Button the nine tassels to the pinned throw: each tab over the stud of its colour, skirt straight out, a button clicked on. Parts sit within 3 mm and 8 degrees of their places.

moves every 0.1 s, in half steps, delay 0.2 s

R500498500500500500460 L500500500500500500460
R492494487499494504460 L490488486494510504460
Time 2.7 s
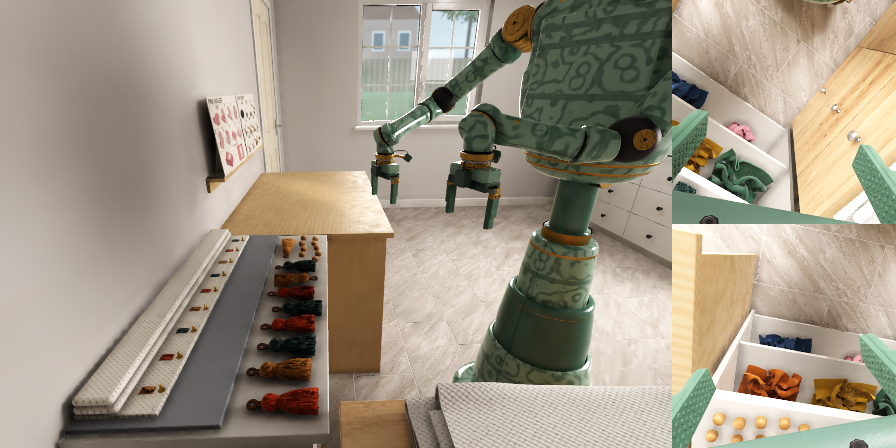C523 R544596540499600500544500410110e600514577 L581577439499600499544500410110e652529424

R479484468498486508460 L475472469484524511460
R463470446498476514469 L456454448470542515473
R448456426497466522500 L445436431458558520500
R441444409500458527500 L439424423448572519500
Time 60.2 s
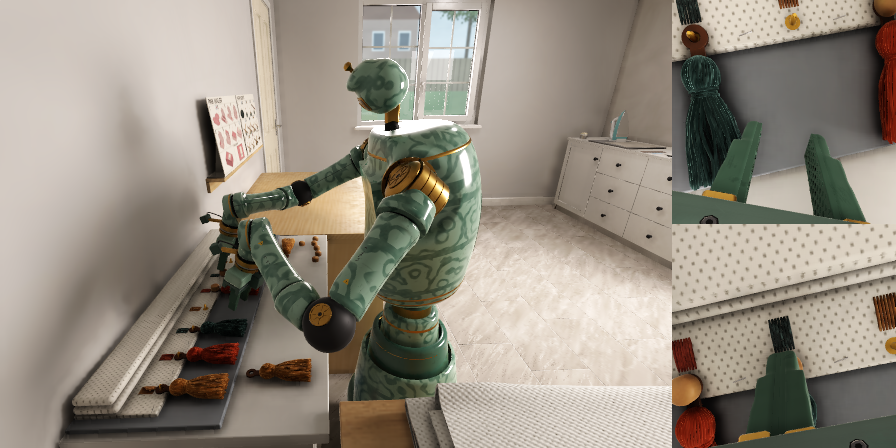C523 R410634483466594499496500600000e469591543 L439631438466593516543500590034e496599372

R503486566500500500540e514504555 L553496620504538502500e477526573
R502496586500500500540 L551500620504538502500e477522575
R502500600500500500515 L549500618504536502500e477518579
R504498608 L551498620504536502500e480516585
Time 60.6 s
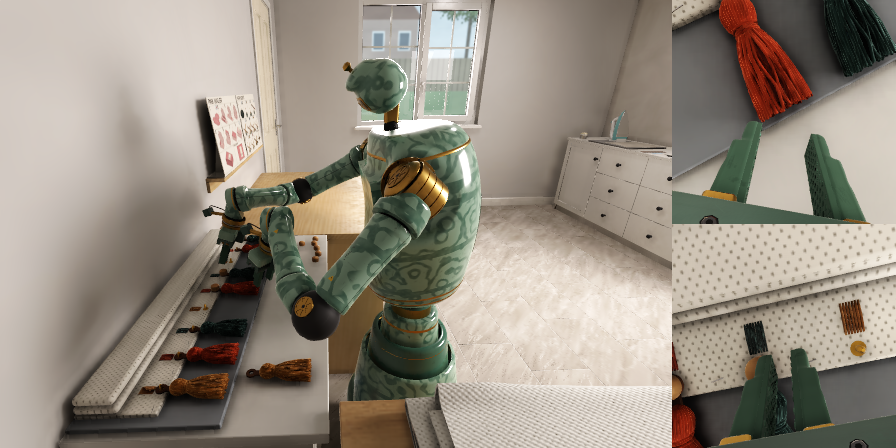C523 R410631494466594499496500600040e472591554 L450630464470592527567500574034e490604387

R504496610 L553498618504538502500e484512587
R503496610 L553498618504538502500e488508590
R503496610 L551498620504538502500e492506594
R501492610 L551498620504536502500e496502596
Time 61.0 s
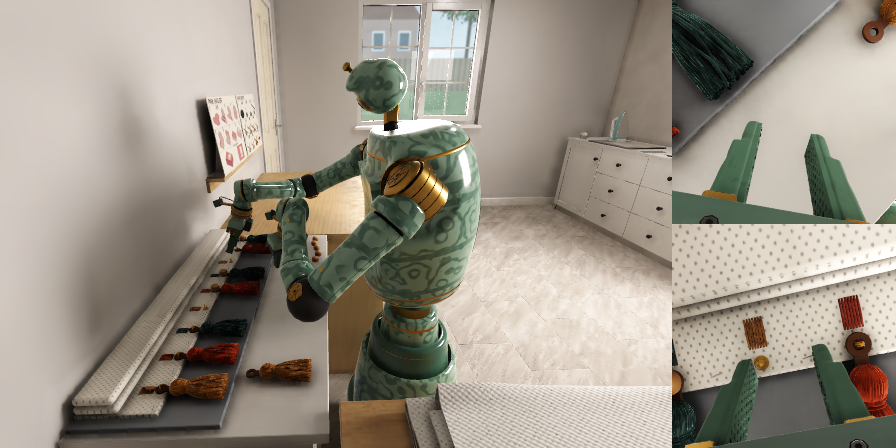C523 R411630517466594499496500600043e479590572 L461630490478591536585500553034e486607406

R504492608 L551498618504536500500e502496594
R504492608 L551498618506538500500e508492594
R504494604 L549504614506536500500e512490591
R502494594 L544510602504532500500e517490583
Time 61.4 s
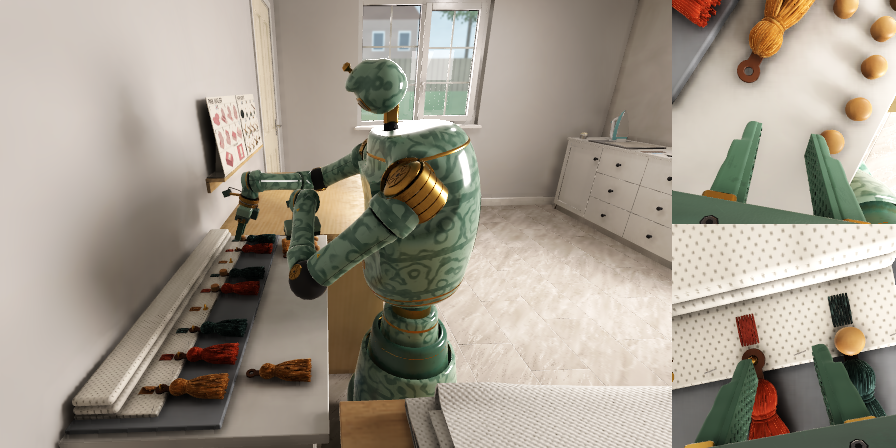C523 R411629541466594499496500600043e488587586 L472630516488590542596500527034e486606428

R501494574 L533514579504524500500
R502494550 L524518555504516500500
R501496524 L511514526504508500500
R502500506 L504506506502502500500
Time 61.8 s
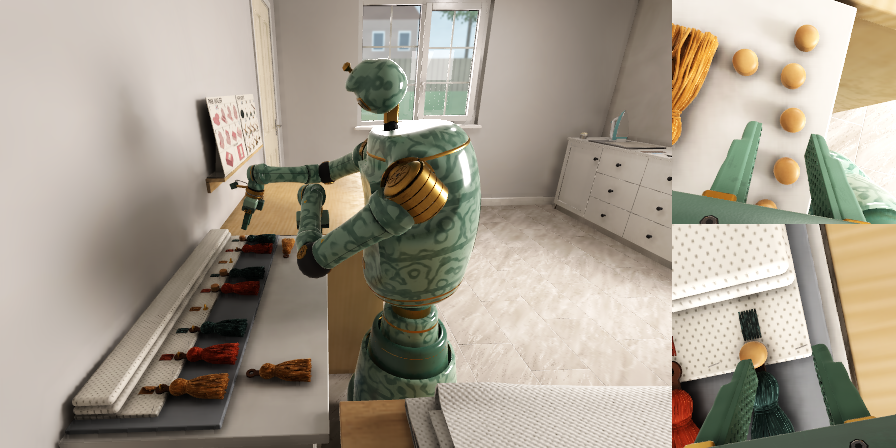C523 R411628559466594499496500600043e494583594 L481633536497589546600500506034e490604443

hold
hold
R504500496500512500500 L498514500
R508500492500526500500 L498530502
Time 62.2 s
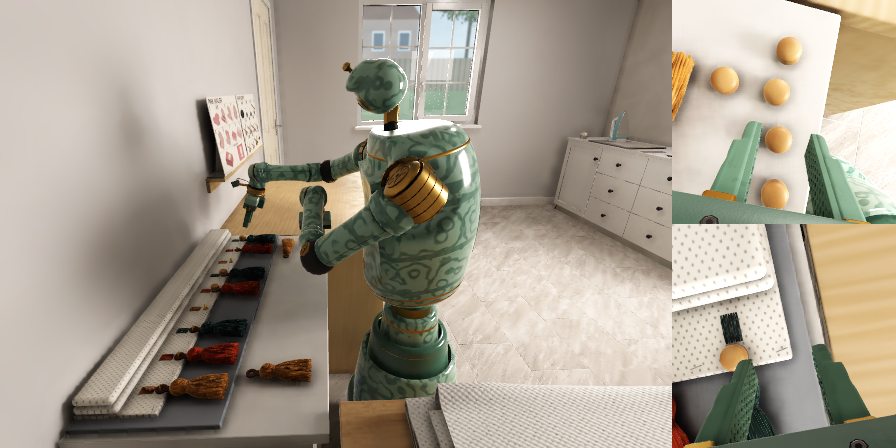C523 R412628561466594499496500600043e495583594 L482634538498588547600500504034e490604443

R512500488500540500500 L500534500
R519500487500552500500 L500530500
R521502483500562500500 L500526498
R523502483502566500500 L500518498
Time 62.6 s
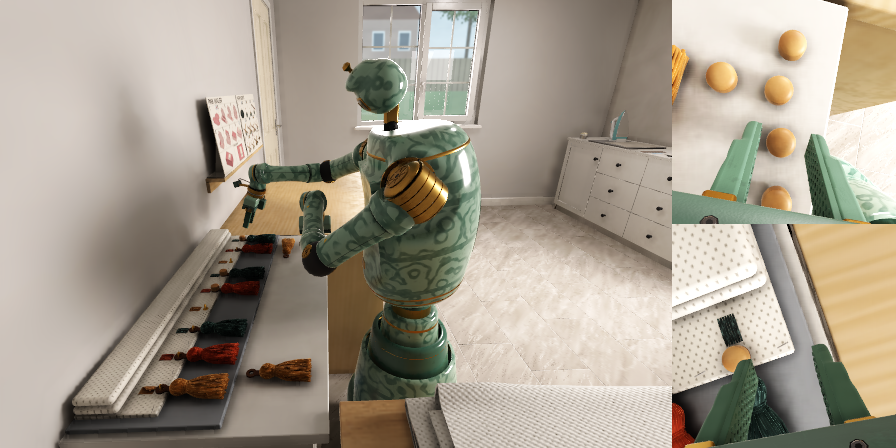C523 R413628560466594505514500599043e494583593 L482639539498588547600500504034e491605443

R523500483502568500500 L500510500
R523500483500568500500 L500504500500500500466
R521502483500568500500
R523502483500568500500 L500500498500498500500
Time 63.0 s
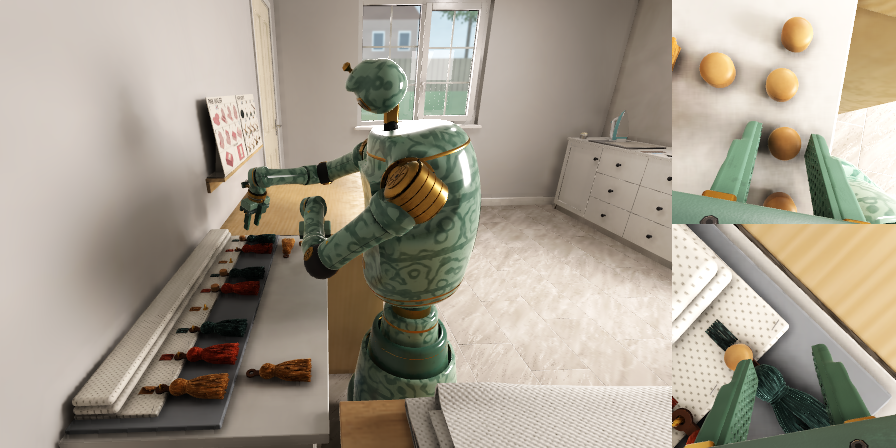C523 R418628556473594522563500578043e489584588 L482644539498588547600500504034e493607442

R523502483500568500500
R523502483500568500500 L502496500500500500500
R523502483500568500500 L502482500
R523500481500568500500 L500466500
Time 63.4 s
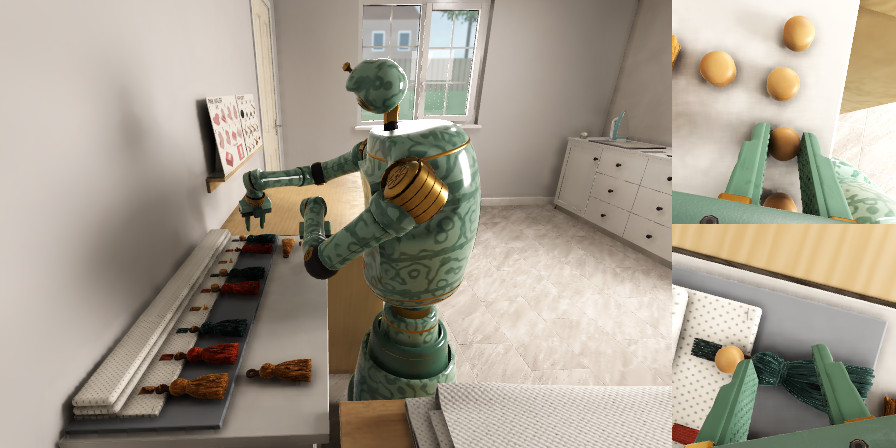C523 R423629553485594531590500543043e484583584 L481644539498588547600500504023e493607442

R523500483500568500500 L498454494
R523502483500568500500 L495448484500496500500e488490494
R523502483500568500500 L482454459500486500500
R523500483500568500500 L471468431500478500500
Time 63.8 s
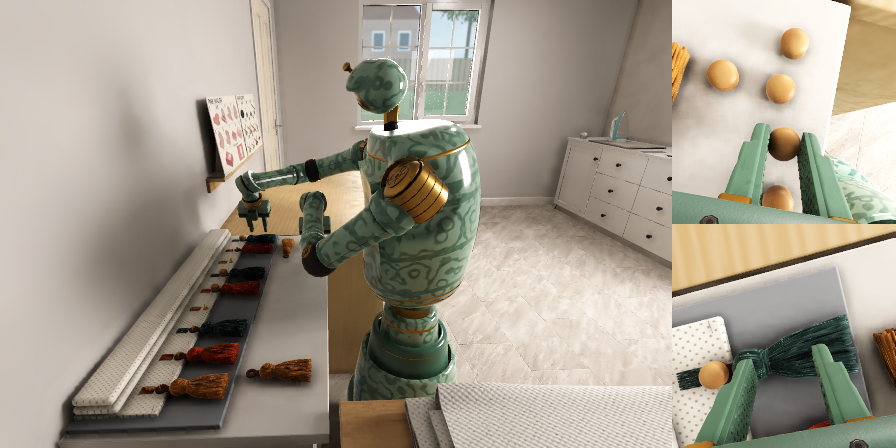C523 R428630548504594534599500488043e477577580 L481636538498588547600500505023e490604442

R521500481500568500500 L460482404500472500500
R521502481500568500500 L453494388498466500500e490518406
R523502483500566500500 L449500382498462500500e498518402
R523502485500566500500 L447502380498462500500e502512400
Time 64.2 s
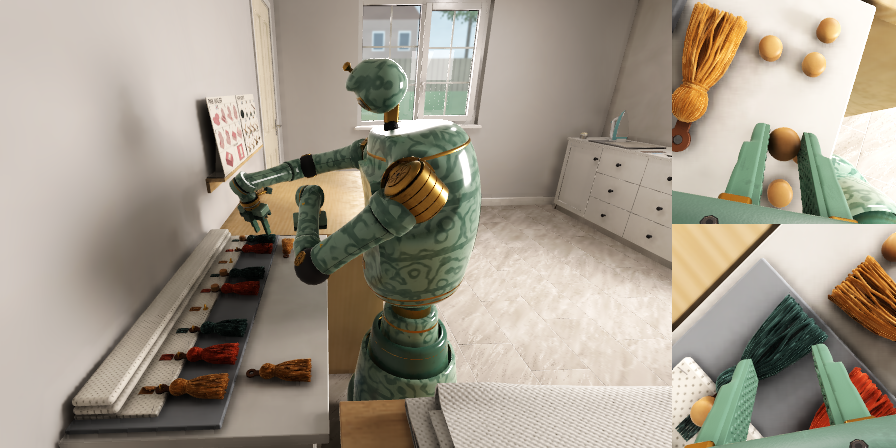C523 R432630545518594529584500446043e475573578 L475630524491588547598500519023e487606431

R523500485500566500500 L447502380498462500500e508506402
R523500483500568500500 L447502378498462498500e514500402
R523498483500568500500 L447502378500460500500e518496405
R523498483500566500500 L447502378498462500500e520494407
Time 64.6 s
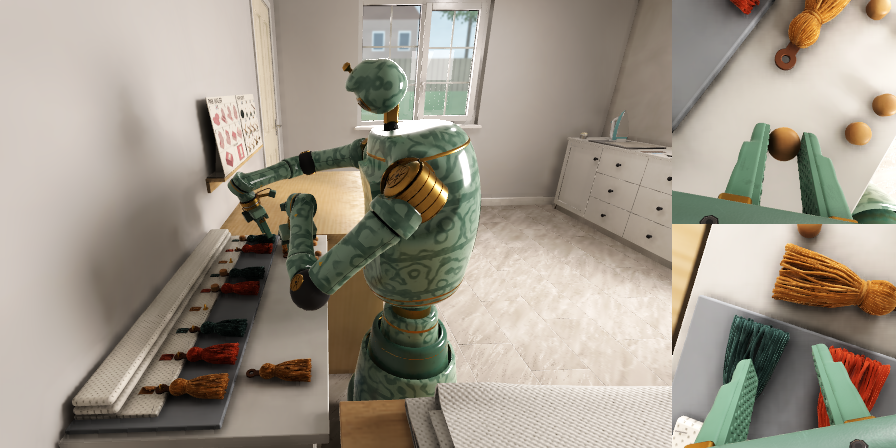C523 R437631542530594517548500412043e475570579 L464630499478588542589500545023e487608409

R523500483500566500500 L447502378498462500500e524490413
R523500483498566500500 L447502380498462500500e527486419
R523498483498568500500 L447500380498462500500e529482423
R523498483500568500500 L449500380500462500500e531480427
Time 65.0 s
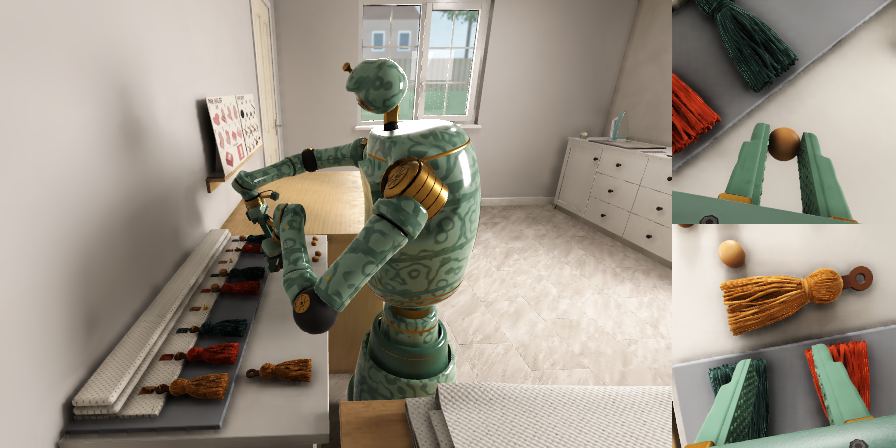C523 R441631538534594501500501400043e477569583 L453630472468588534573500568023e492607389

R521498485500566500500 L449500380500462500500e531478433
R523500485500566500500 L447500378498460500500e528476441
R523498483500566500500 L449500382498462500500e526476449
R523500483500566500500 L449500380498462500500e526476455
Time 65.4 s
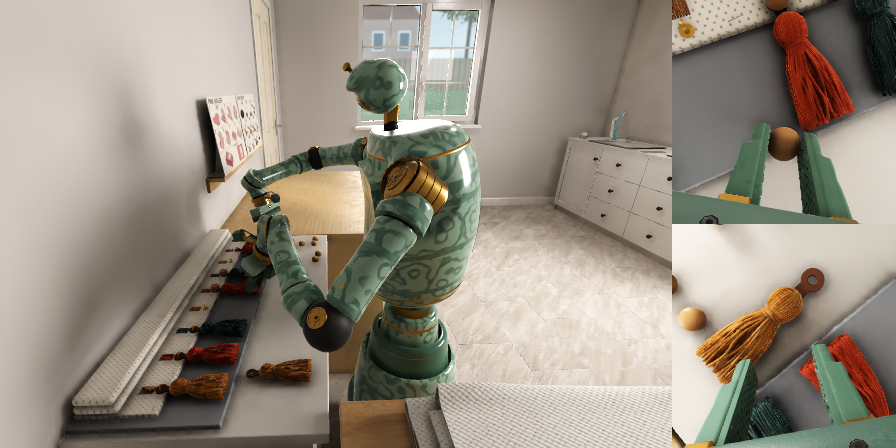C523 R446631534529594482446500416043e485568592 L440630443459588523547499588023e500601370

R523500483500566500500 L449500382500462500500
R523500485500566500500 L449500382500462502500
R521500485500564500500 L451500386498464502500
R519504485500558500500 L454500396498468500500
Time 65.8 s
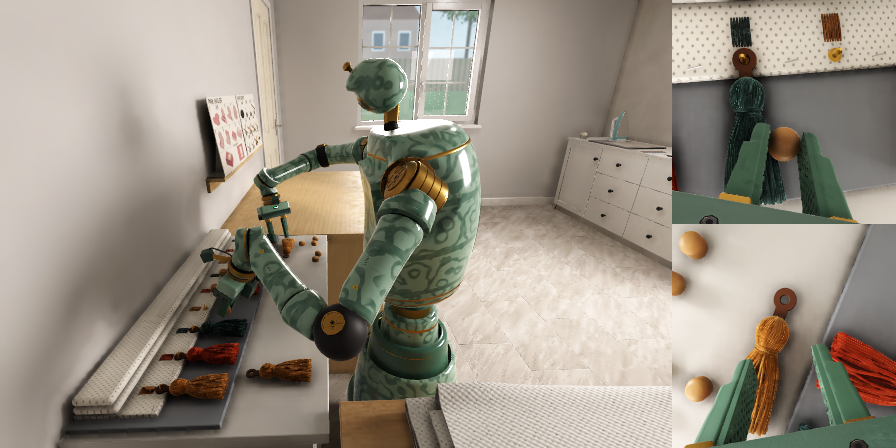C523 R451631530518594471415500447043e491567597 L430630420455589512524499597023e504597363

R516510489500546500500 L463500416498474500500
R512512492500530500500 L476500445498482502500
R506508496498516500500 L489500472
L498498492500498500500
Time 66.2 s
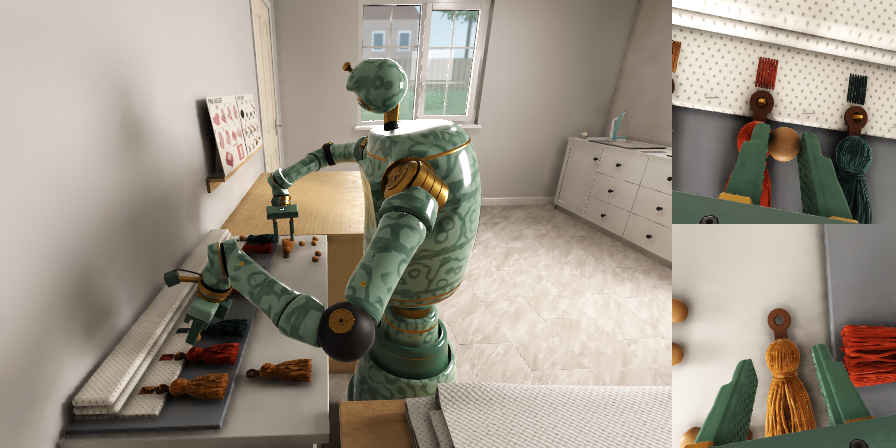C523 R455632527504594466401500489043e497567601 L420630397453589500499500600023e506593359

hold
hold
L500500502
hold
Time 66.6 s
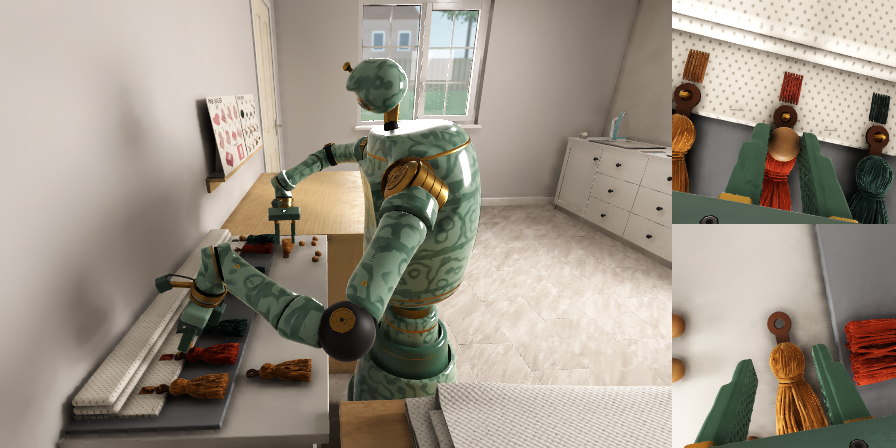C523 R455633527502594465400500494043e498567602 L419630394453588498496500600023e506593358

R502508500 L494502502
R502524500502500500500 L480504501
R502534500 L474506501
R500536500 L476510499
R502530500 L484512497
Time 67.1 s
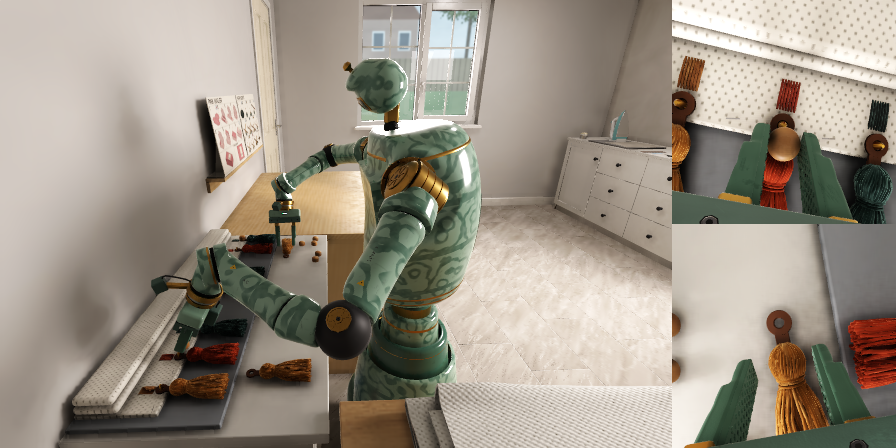C523 R455637527502594466400500494043e498568601 L416631395454589498496500600023e504593360

R502522500 L494514500
R500514502 L500514500
R500508502 L502514500
R502502500500500500460 L502510500
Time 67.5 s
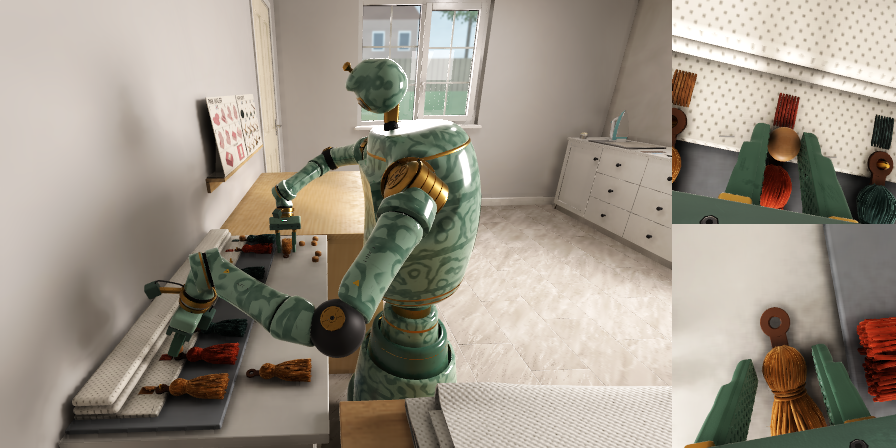C523 R455643527503594466400500494043e497571600 L413634394453588498497500600023e502594362

R502500498500500500460 L502508500
R500498500500500500470 L500504500500500500510
R500498500 L500500500500498500508
R502490500 L500492500
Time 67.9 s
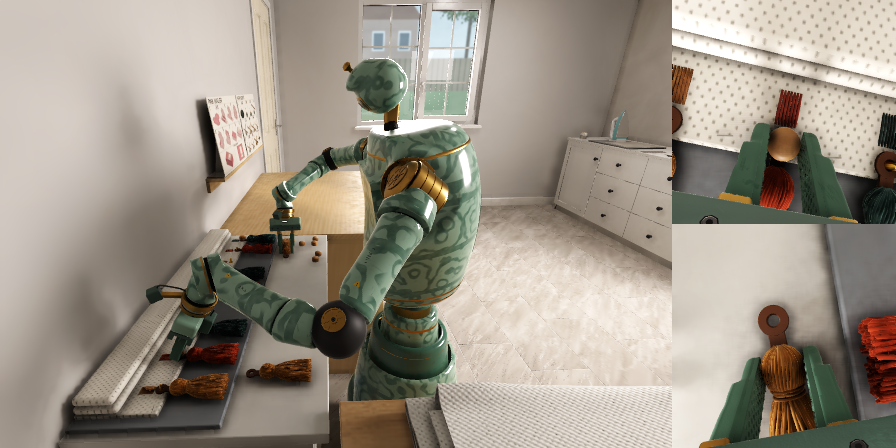C523 R455643527503594466400500494029e497571600 L413636394453588498497500600033e503595362

R502476498 L500482500
R500460498500498500500 L500476500500502500500
R498448500500494500500 L500480500
R496452498500478500500 L500488500500500500469
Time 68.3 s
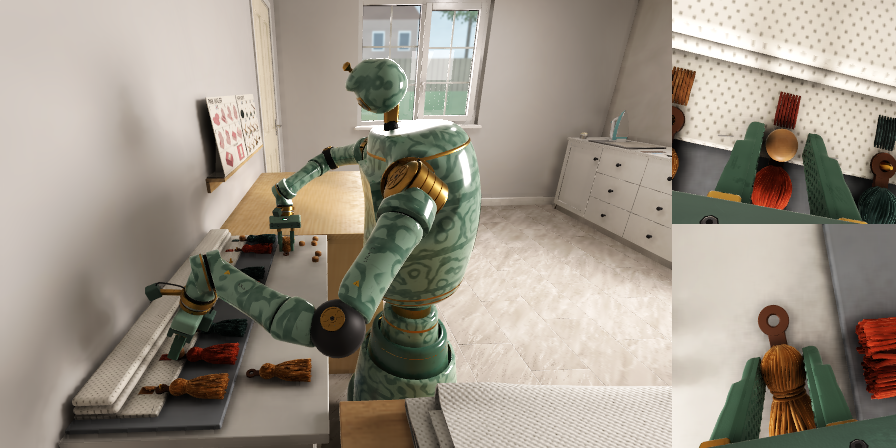C523 R456640527503594466400500493029e497570600 L413634394453588498496500600031e502595362

R488462496500456500500 L498492500
R482478491500436500500 L498498500e500508504
R480492489500418500500 L498502500
R479498487500406500500 L498506500
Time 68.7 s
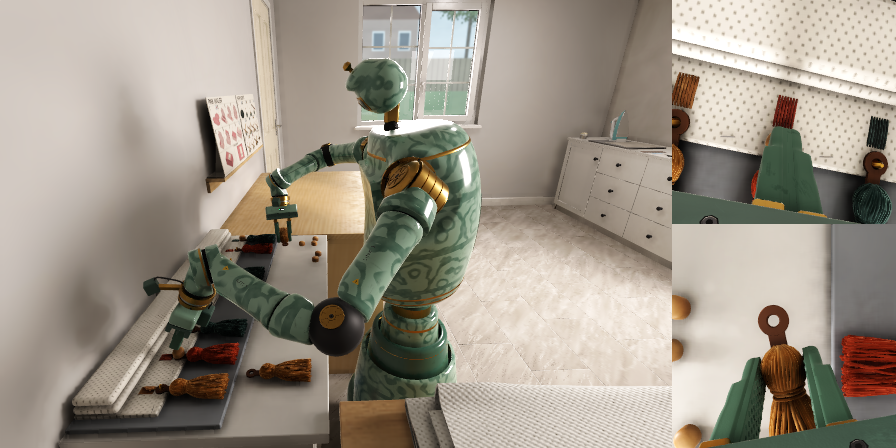C523 R454631526510594468404500471029e495567600 L412632394453588498496500600000e502593362

R477500487500404500500 L498512500
R476500489500406500500 L498516500
R476500489500406500500 L500520500
R475500487500404500500 L498524500
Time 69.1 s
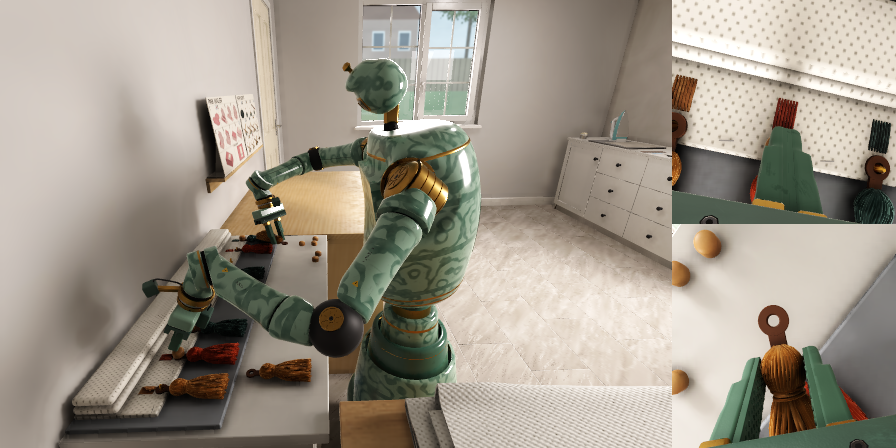C523 R449630524528594481445500417029e482569589 L412633394453588498496500600000e502595363

R475500487500404500500 L498526500
R475500487502406500500
R475500487502404500500
R473500487500404500500e480516451 L500514500
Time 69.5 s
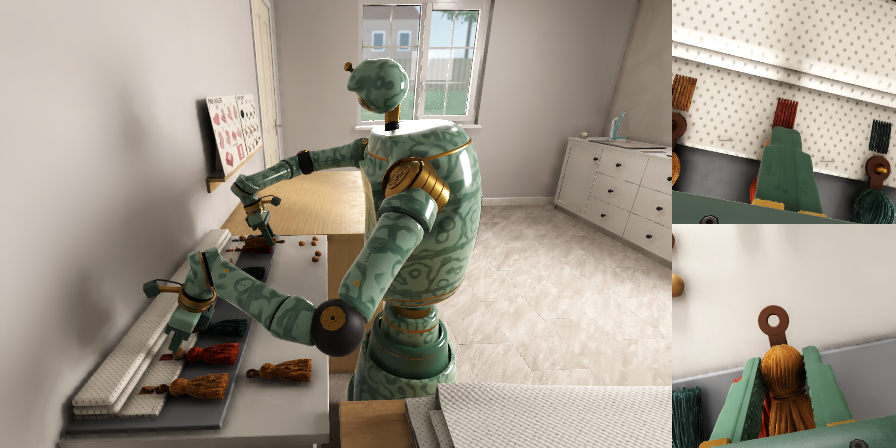C523 R444630521534594504513500401029e472570575 L412633394452588498496500600000e502595363

R473500487500404500500 L502498500
R474500489500406500500 L512488498
R478498489500404502500 L530482497500500496500
R480498489498404502500 L554484492500500492540
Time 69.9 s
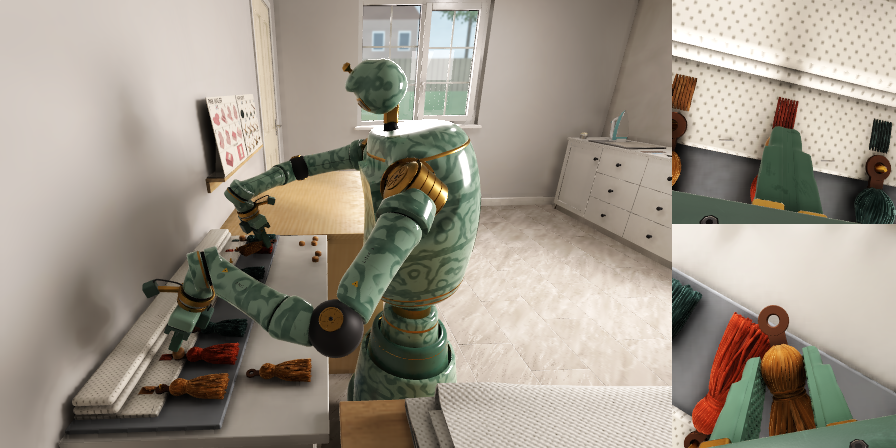C523 R438631519523594526575500434029e467572564 L412633394454589498496500600000e502595363

R478500489498406500500 L575492489501502486540
R476500489500406500500 L589498486501502482531
R477500487500404500500 L599498484501502482500
R479500487500404500500 L605498484501502482500
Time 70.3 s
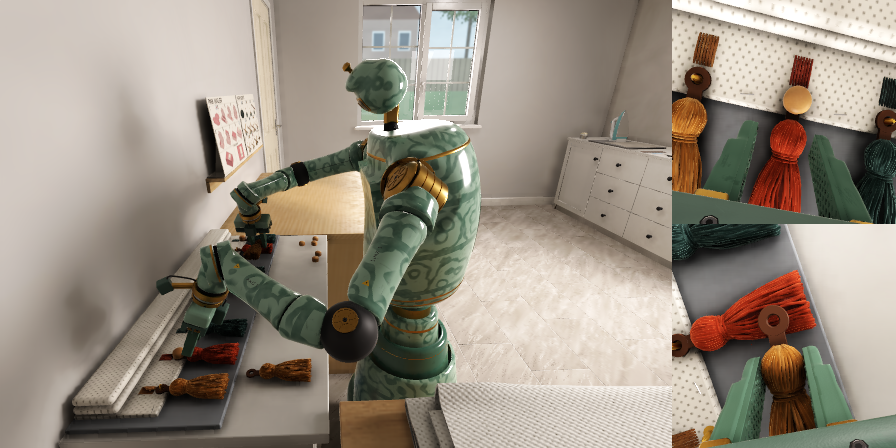C523 R433630516500594534600500500029e468577561 L425630392460592499497500600043e507592357

R478500489500406500500 L605500484501502480500
R478500491500406500500 L603502484501502480500
R476500489500404500500 L599504484501502480500
R476500489500404500500 L585508485501500482500
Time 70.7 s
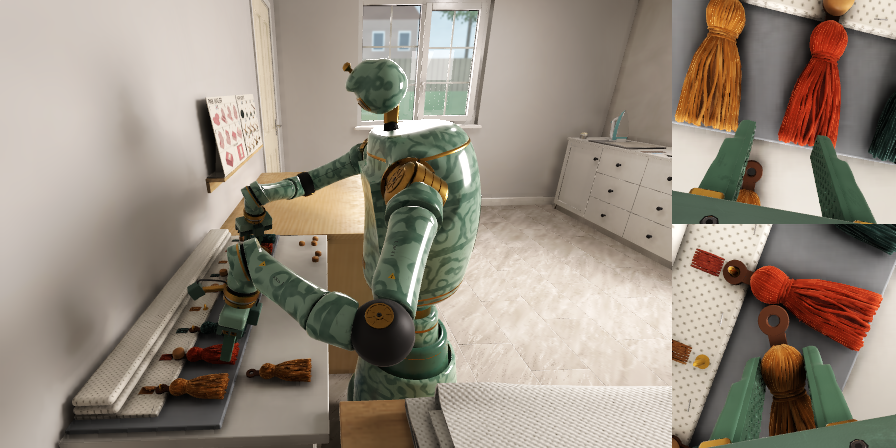C523 R428630514478594526576499565029e473588562 L446630389472596499498500600043e518584347

R478502489498410500500 L562514491500500488500
R482504491498424502500 L538514496500500492500
R488508494500442502500
R492508496500464500500 L504500498
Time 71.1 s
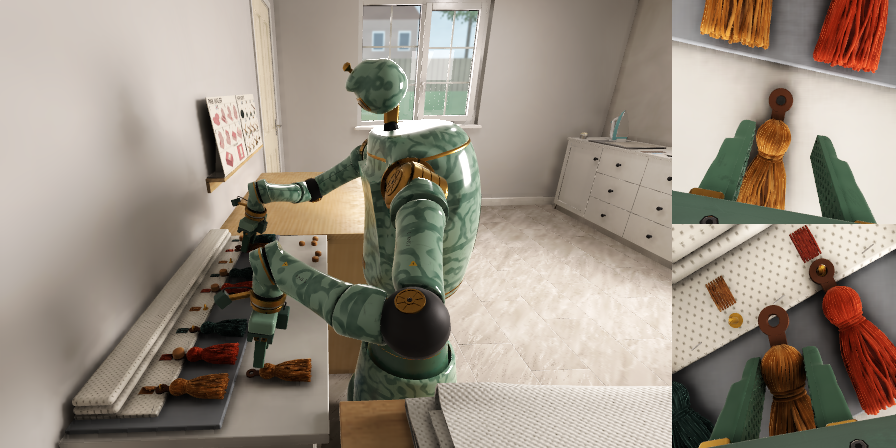C523 R423631511467594507519500598029e479595566 L462633387481598500499500600043e528575341

hold
R500500500500496500500
hold
hold
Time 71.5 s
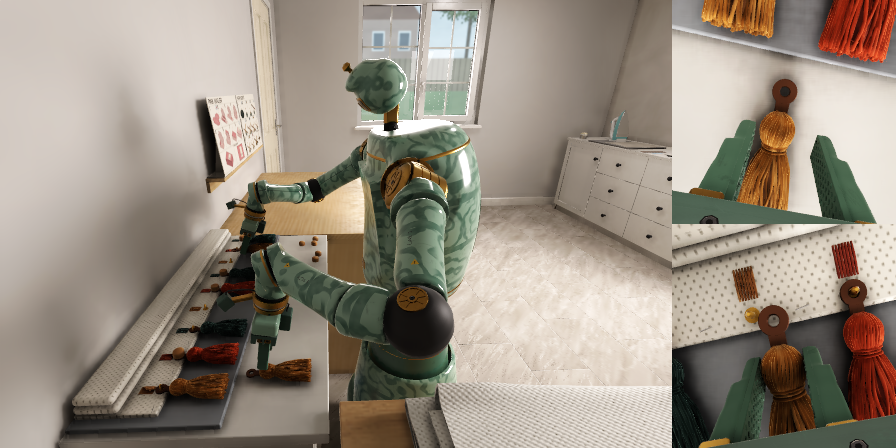C523 R422632510466594499497500600029e481596569 L463633386483598500499500600043e529574341

R496504488500502500500 L500518496
R491510476 L502534492
R489514472 L502538494
R491514478 L502534498
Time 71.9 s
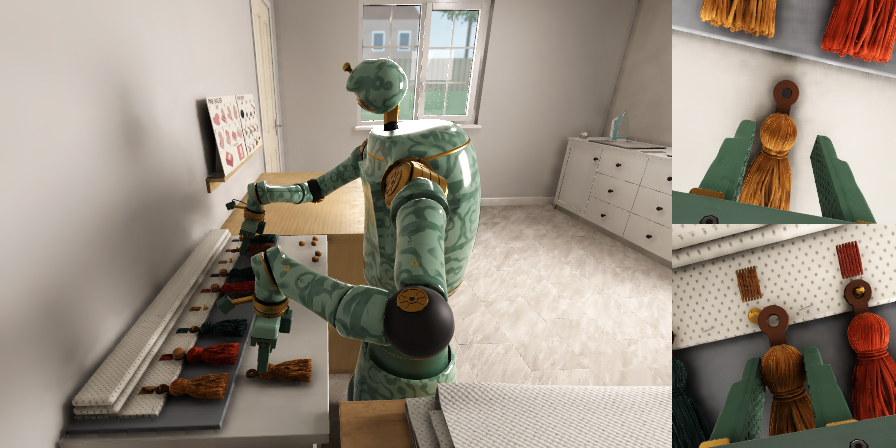C523 R421633508466594499497500600029e480597566 L463637386483598500499500600043e529576341

R494516488 L502528500
R500518498 L500518500
R502520500 L500510500
R500522500 L502504500500500500460
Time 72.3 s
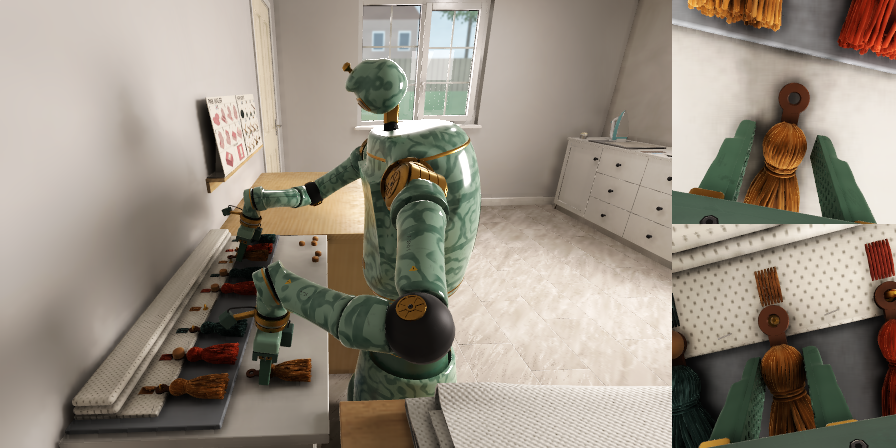C523 R419636505466594499497500600029e479598563 L463642385483598500499500600043e530578342

R500516500 L502502500500500500460
R500508500500502500514 L502500500500500500470
R500502500500500500500
R500500500 L500496500
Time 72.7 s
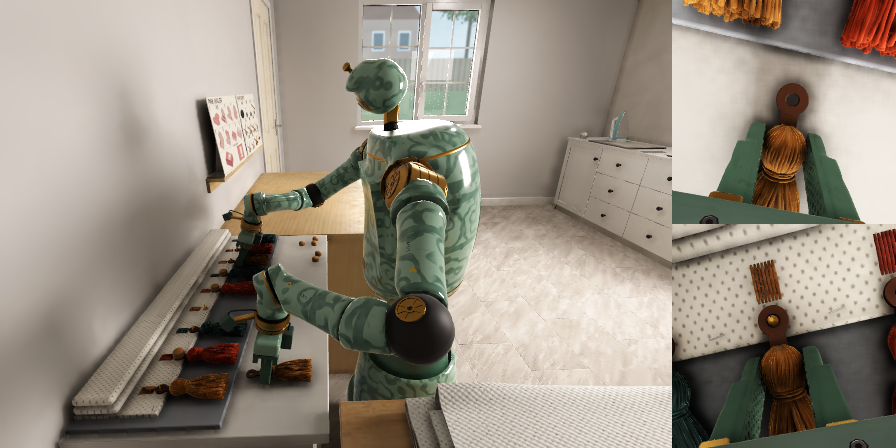C523 R419640505466594499497500600029e481599563 L463643385483598500499500600029e530578342

R500490500 L500484500
R502476502500502500500 L498468500
R506458504500506500500 L498454504
R514450511500510500500 L494446512
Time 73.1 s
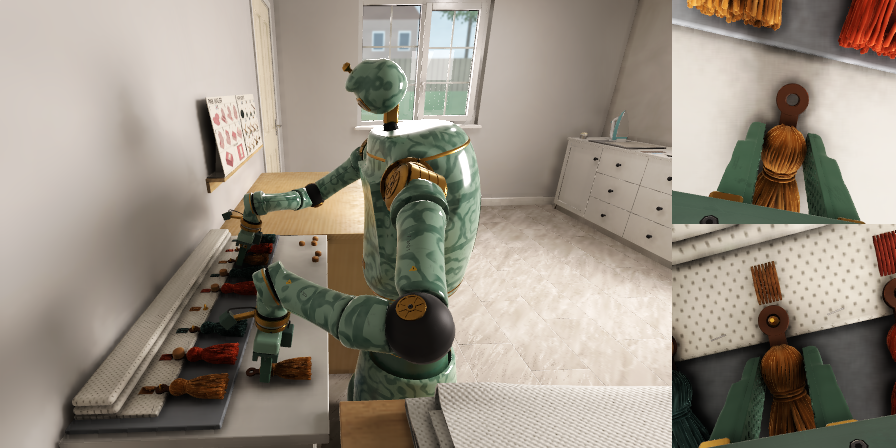C523 R419639505466594499497500600029e480599563 L463641385483598500499500600029e530578341

R531464529500526500500 L479454525
R552486548500546500491 L464470543
R573498567500564500500 L450484560
R589500580502576500500 L441494570
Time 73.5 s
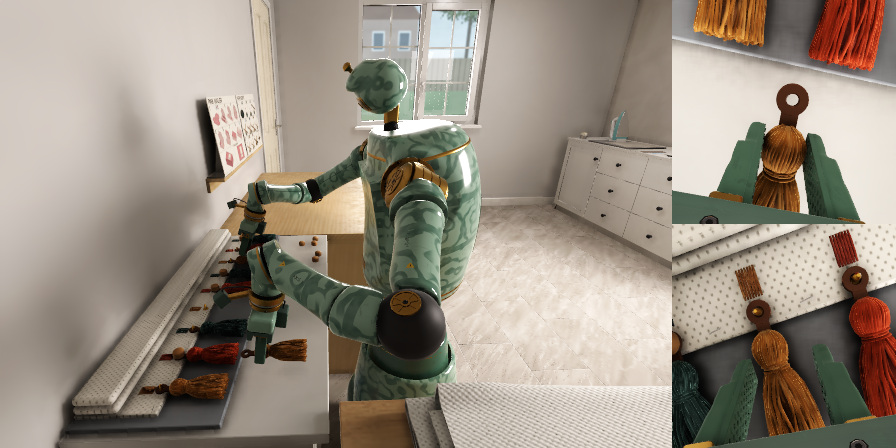C523 R424631509466594504512500599043e479596566 L460631389483598500499500600029e527576342

R595500584502580498500 L437498573
R595500584500580498500 L439498574500498502500e421540565
R597500586500582498500 L439500576
R597500586502582498500 L439500576
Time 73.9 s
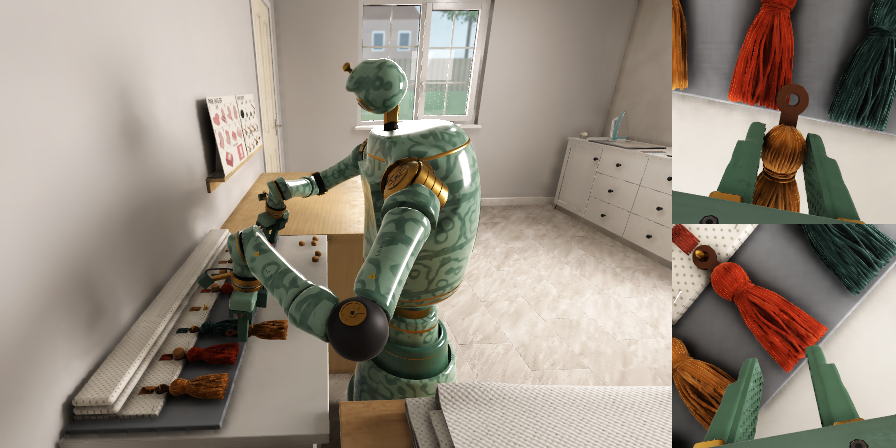C523 R445631528474594523567501574034e486589582 L446630406483599500498500600029e506589355

R595500586502582498500 L439500574
R597500586500582498500 L439500574500498500500
R593504582500578498500 L443500570
R585510576500572498500 L447502564
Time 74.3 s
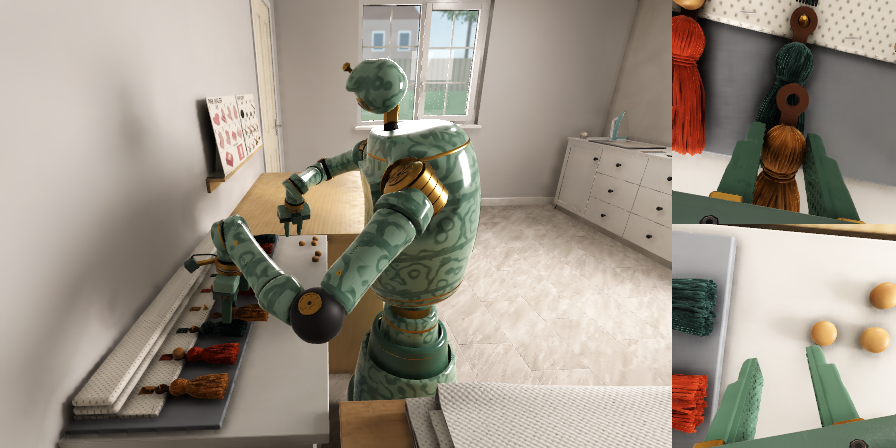C523 R465631546491594533597501523034e494578596 L432630422483599500497500600029e490592371

R568518559500558498500 L458508548
R546522540500540498500 L471512533500500502500
R525514521502520498500 L485508515
hold
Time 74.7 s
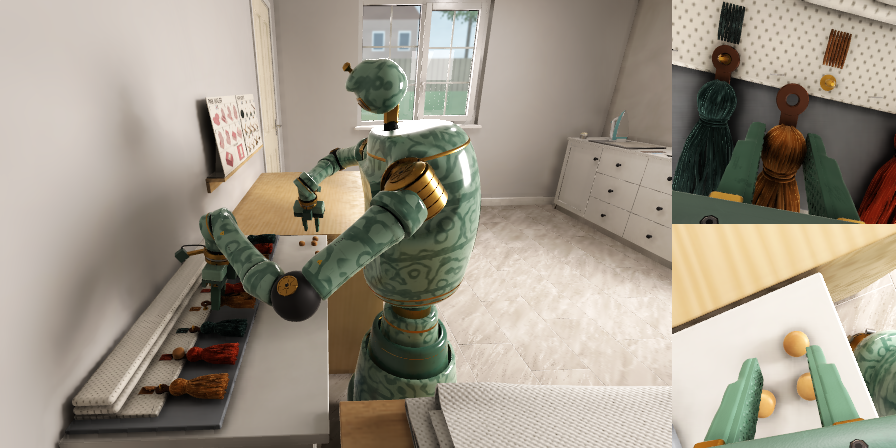C523 R478634558505594534599501483034e505573604 L423631432484599499497500600029e483592382

L500500500
hold
R500504500 L500500502
R500516498 L498504512500502500500
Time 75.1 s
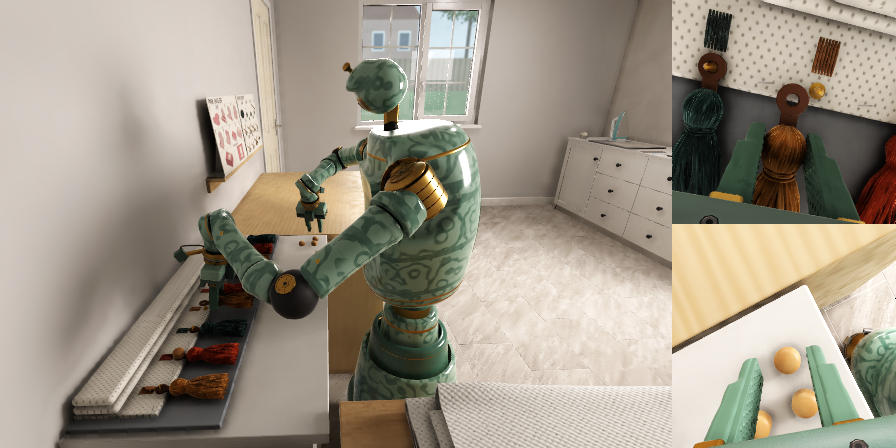C523 R480635560507594534598500478034e507572605 L422632434483599499497500600029e482593384

R502528498498502500500 L493508522500504500500
R500532500 L491512526500506500500
R500530500500500500500 L493514520
R500524500e504518496 L498518510500502502500
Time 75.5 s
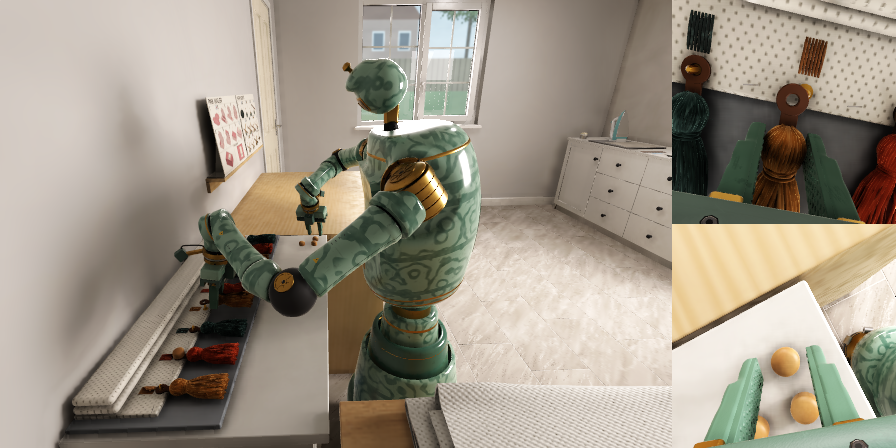C523 R480640560508594533597500477034e508574605 L421634437483599500499500600029e481593388

R500516500 L500520502
R502508500 L502520502
R502504500500500500466 L500520500
L500516500
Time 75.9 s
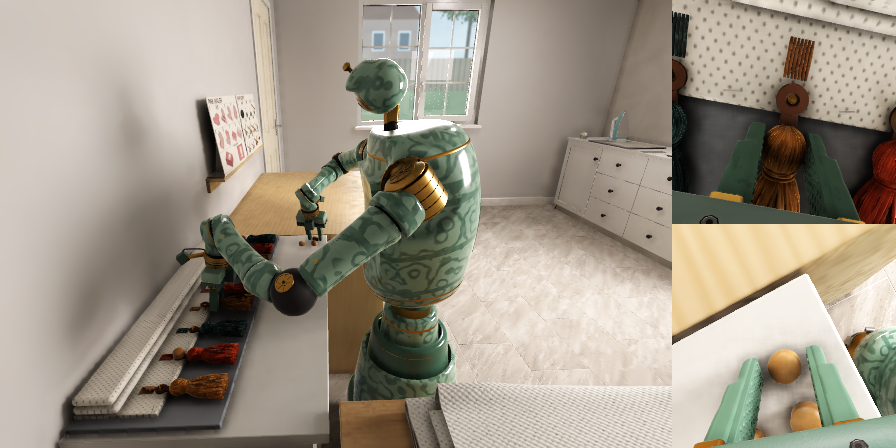C523 R480644559508594533597500477034e508577604 L420638439482598500500500600029e482595389

R500498498500498500500 L500508500500500500514e506510506
hold
R500496500500500500500 L500498500
R500482502 L500486500
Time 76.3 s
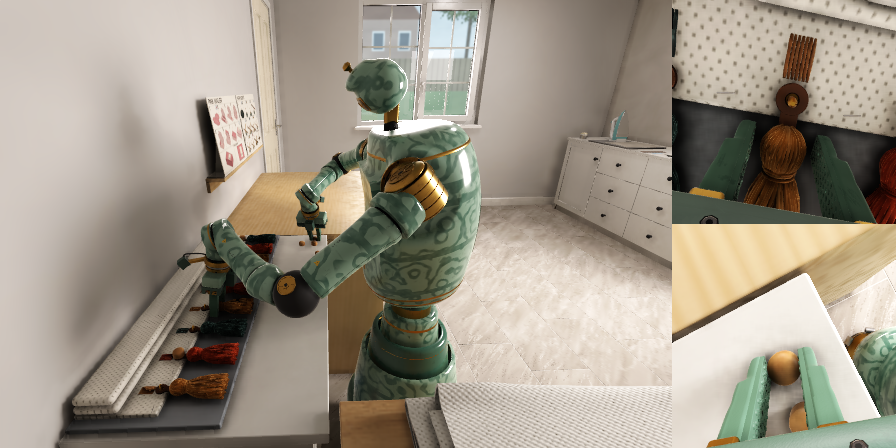C523 R480644559508594534598500478023e508577604 L420641439483598500500500600043e482596390

R500468500 L502474500
R496454496500496500500 L506458504
R488448494500490500500 L511450512500502500500
R467454485500474500500 L527464533500504502500
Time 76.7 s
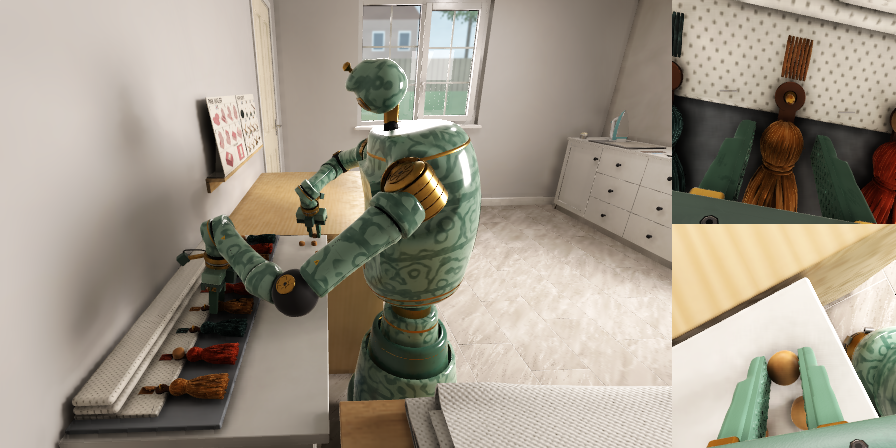C523 R480640559508594533598500478023e508575604 L420637439482598500500500600043e482596390

R445466474500456500500 L546484556500504504491
R424482461500438500500 L563496579500506504500
R408494452500424500500 L574498593502508506500
R402500450500418502500 L582498599502508506500
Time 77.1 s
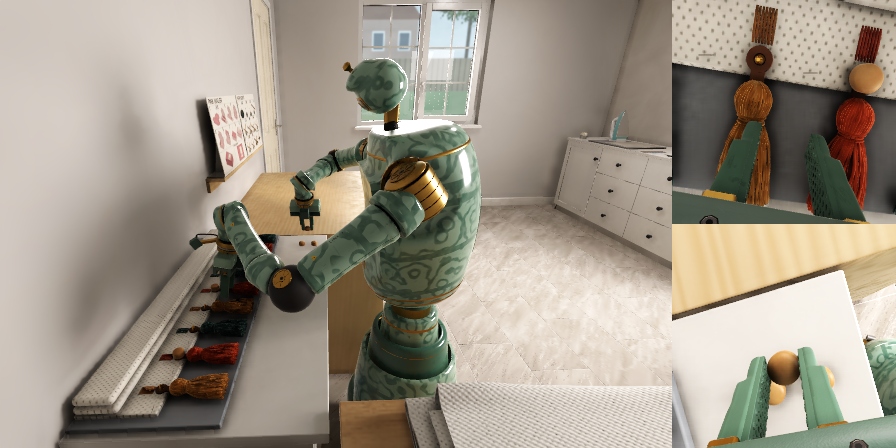C523 R471631555499594534600500503023e503573603 L427631448480598500503500600034e480594391

R402500450498420502500 L582498599500508506500e494514556
R400500450498418502500 L582498601500508506500
R400500450498418502500e484548461 L582500601502508504500
R402500450498418502500 L580498599502510504500
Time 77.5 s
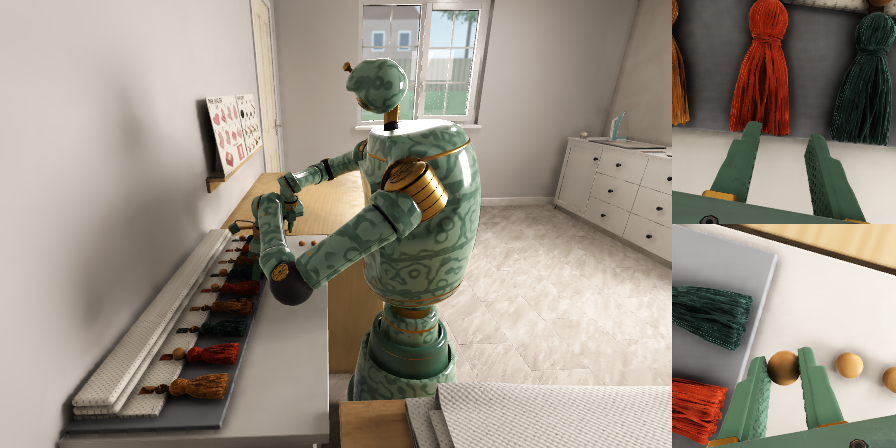C523 R447631543479594526577499564023e493583592 L447631472475597502510500600034e479597404

R402500450500418502500 L582498599502510506500
R406500454500422504500 L580498599502508506500e506502590
R414500456498428504500 L580500599502508506500e514504595
R431502465498444504500 L578504595502508506500e520502593
